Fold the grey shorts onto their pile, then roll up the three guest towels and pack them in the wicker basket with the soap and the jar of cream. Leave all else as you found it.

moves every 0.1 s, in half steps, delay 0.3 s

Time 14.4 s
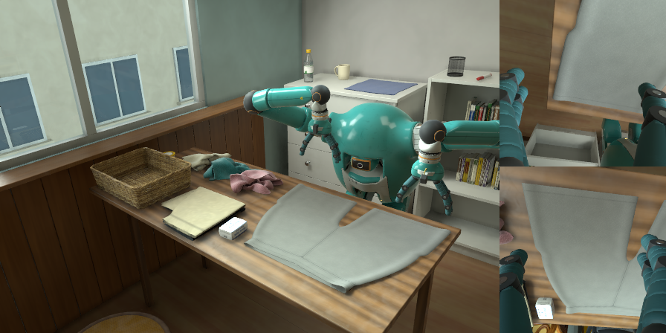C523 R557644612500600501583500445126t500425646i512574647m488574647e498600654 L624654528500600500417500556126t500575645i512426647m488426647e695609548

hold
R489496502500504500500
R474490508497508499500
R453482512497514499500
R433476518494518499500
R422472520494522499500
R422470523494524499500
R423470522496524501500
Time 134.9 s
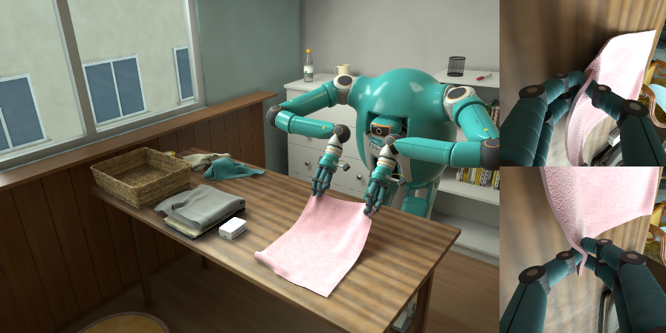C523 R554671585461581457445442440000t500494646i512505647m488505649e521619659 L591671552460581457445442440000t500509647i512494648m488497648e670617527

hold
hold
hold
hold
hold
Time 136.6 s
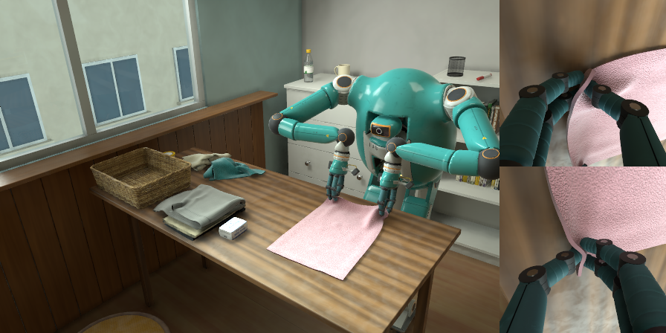C523 R571685604482596480435473429000t500493646i512505647m488505648e523626661 L608684570482596481435474429000t500508646i512493648m488497648e672624528

hold
Ri500487494m500484492 Li500515492
Rt500508495i500497497m500494495 L502500499t500491495i500506496m500505496
Rt500488499i500514500m500513499 L503502498t500511499i500488499m500485499
Rt500474500i500525500m500526499 L503502498t500524499i500476499m500478499
Rt500471500i500527500m500527499 L502500496t500527500i500474500m500473500
Rt500481500 L502498496t500518500i500482500m500480500
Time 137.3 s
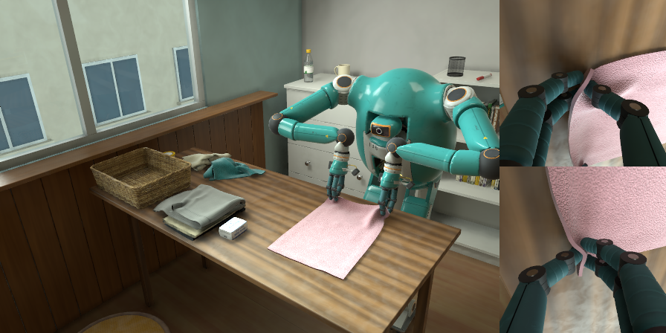C523 R571685604483597481435474429000t500493645i512508646m488507647e523626661 L609684570482597481435474429000t500509645i512491647m488494647e672624528

Rt500493499i500508499m500509499 Lt500507500i500492500
R500498500502500499500i500502500m500503500 L502496499
R499480498508500495500 L502478496506500494500
R498458497514500488500 L503458493513500487500
R498448497516502485500 L504450492516500485500
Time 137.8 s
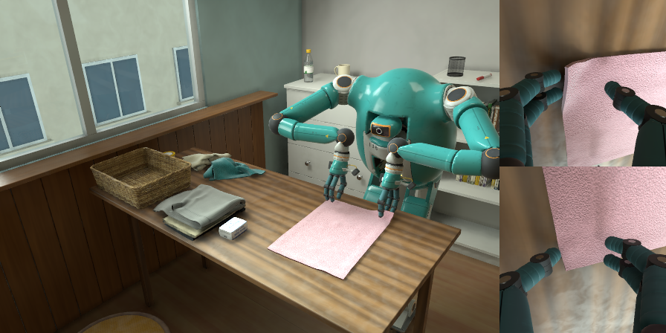C523 R571685604483597481435475429050t500466645i512533646m488533646e523626661 L609684569482597481435474429050t500535646i512467647m488467647e673624528

R501450497518500483500 L504450495518498483500
R514458488519494485500 L497460509518494483500
R528466481517492486500 L490470518517492486500
R523482485511494491500 L491486515511494491500
R508494495 Le490492499
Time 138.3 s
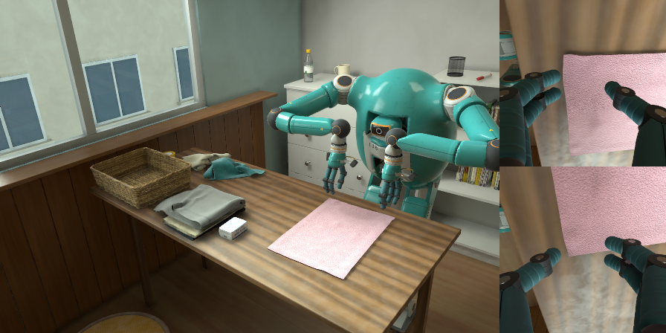C523 R572673603496600496434494426050t500466645i512533646m488533647e522619657 L610672569496600495434494425051t500535646i512467647m488467647e672616526

L500500500500500500500
hold
R500500500500492500500
R500500500500456500500 L500500500
R500500500500418500500
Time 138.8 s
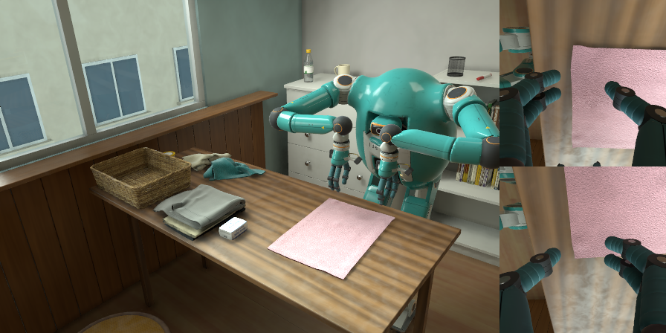C523 R575670601500600500435500424050t500466645i512533646m488533647e523618653 L609670571500600500435500424051t500535646i512467647m488467647e669614526

R500500500501398502500e495478496
R500500500501394502500
R499500498500394500500
R500500500500396500500
R500500500501394502500
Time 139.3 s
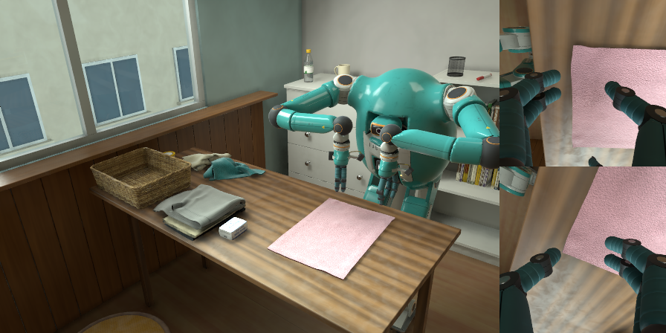C523 R575671601499600500501500400050t500466645i512533646m488533647e522615653 L609670571500600500435500424051t500535646i512467647m488467647e669614526

R500500500503394501500
R500500500502394499500
R500500500500396500500
R500500500501394502500
R500500500501394502500
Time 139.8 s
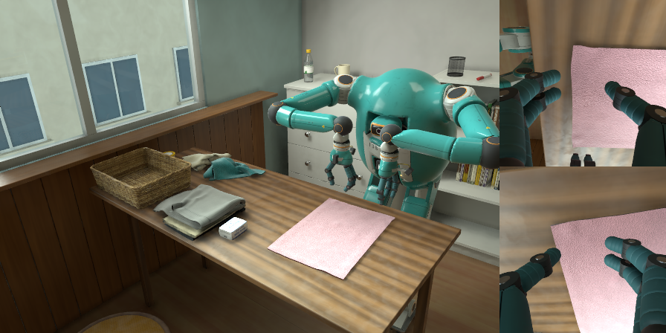C523 R575670601500600500583500444050t500466645i512533646m488533647e522611653 L609670571500600500435500424051t500535646i512467647m488467647e669614526

R500500500500394500500
R500500500500394500500e499482498
R500500500501394502500
R500500500501402502500
R500500500502438499500
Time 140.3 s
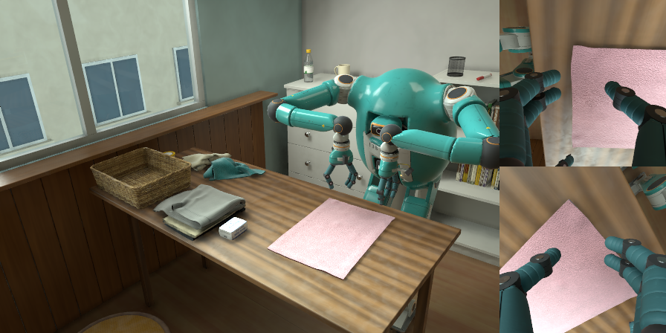C523 R575671601500600500592500539050t500466645i512533646m488533647e521608652 L609670571500600500435500424051t500535646i512467647m488467647e669614526

hold
R500500500500496500500
R500500500
R502502499t500504500i500496500m500496500 L498502501t500495500i500505500m500505500
R508510497t500505500i500495500m500495500 L492510510
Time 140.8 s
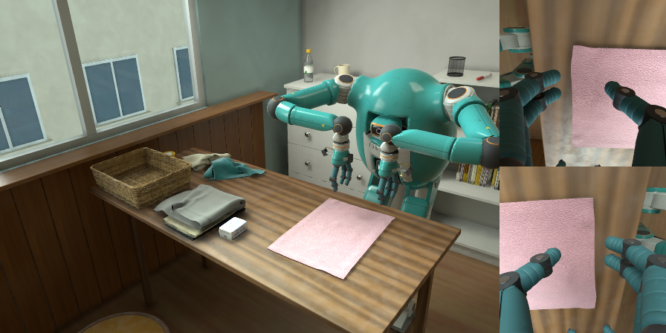C523 R575671601500600500564500576050t500466645i512533646m488533647e521606652 L609670571500600500435500424051t500535646i512467647m488467647e669614526

R514522496i500495500m500495500 L483520518t500495500i500505500m500505500
R520538494t500502500i500499500m500498500 L476532525t500496499i500503499m500503499
R522548493498500501500t500507499i500495499m500494499 L475542528t500491498i500507499m500507499
R517554496t500503500i500498500m500498500 L483552521500498500500t500499500i500501500m500501500
R507554500t500508498i500493499m500493499 L492554510
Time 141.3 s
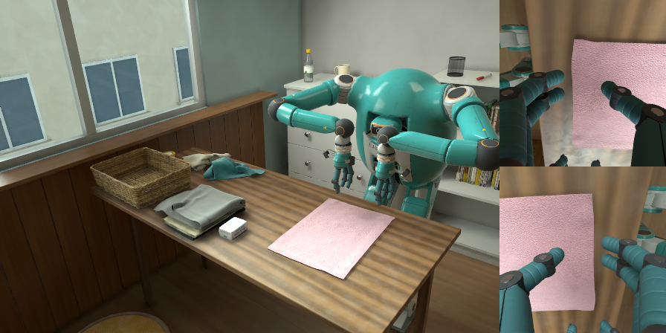C523 R578675600500600500564500577041t500470645i512529647m488529647e523610649 L606674575500600500435500424040t500529646i512472647m488472647e665618528

R502546499t500498500i500501500m500501500 L498546504
R500534500t500497501 L498534501
R500516500i500503501 L500520500
hold
R500500500
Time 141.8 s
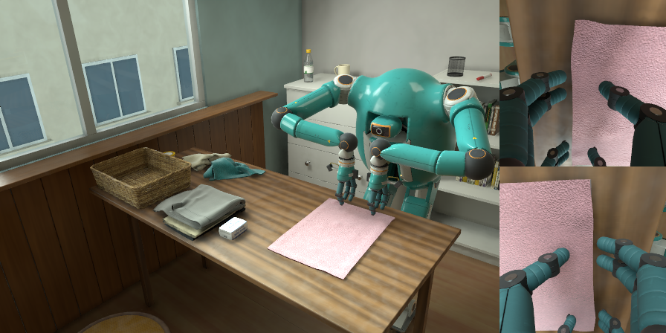C523 R580688599499600500564501577035t500474645i512526646m488525646e525618648 L604687578500600500436500423037t500528646i512473647m488473647e662626531

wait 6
R500502500
L501502502
R500504500 L501504502
R500504500 L500504500
R500506500 L500504500
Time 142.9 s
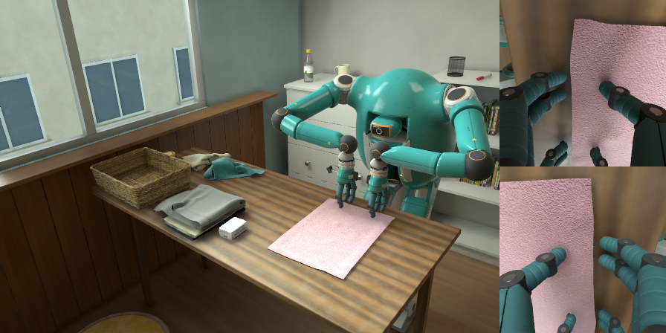C523 R580689599499600500564501577038t500472646i512527647m488527646e525618648 L604688578500600500436500423038t500528646i512473647m488473647e662626531

L500504500
L500504500
hold
R500504500 Lt500501500
hold
Rt500499500 L500504500
hold
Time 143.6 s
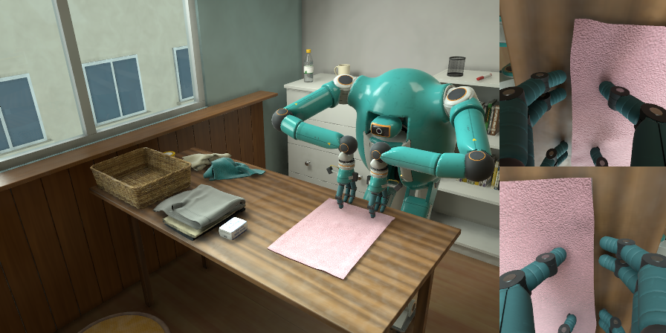C523 R580689599499600499564501577037t500472645i512527647m488527646e525618648 L604688578500600499436499423038t500528645i512473647m488473647e662627531

hold
Rt500504500i500495499m500496500 Lt500496501i500505500m500505500
R499504498i500495500 L498502497
R497502495t500504500i500495500m500496500 L497502495t500496500i500505500m500505500
R497502495t500504500i500496500m500496500 L497504495t500495500i500505500m500505500
R497502495t500504500i500495500m500496500 L497504495t500495500i500505500m500505500
R495502496t500504500i500495500m500496500 L497502495t500495500i500505500m500505500
R495502496t500504500i500495500m500496500 L497502495t500495500i500505500m500505500
R497502495i500495500m500496501 L497504495t500495500i500505500m500505500
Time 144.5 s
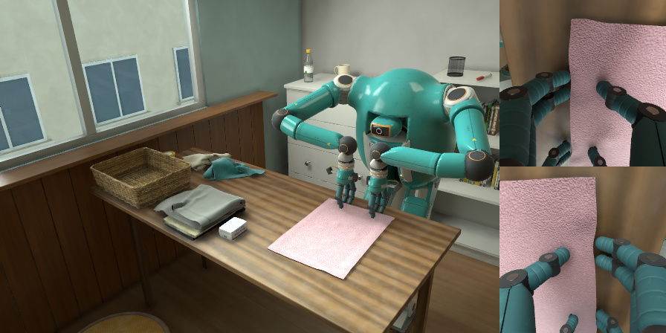C523 R580689598499600499564501577027t500477645i512522647m488522646e525618648 L603688577500600499436499423026t500523645i512479647m488479647e662626531

R497502495t500503501i500495500m500496501 L497502495t500495500i500505500m500505500
R495502496t500503501i500495500m500495500 L498502497t500495500i500505500m500505500
R494502494t500504501i500494500m500494500 L497504495t500495500i500505500m500505500
R494504494t500505500i500494499m500494499 L497502495t500495500i500506500m500505500
R495504496t500505500i500494499m500494499 L497502495t500495500i500506500m500506500
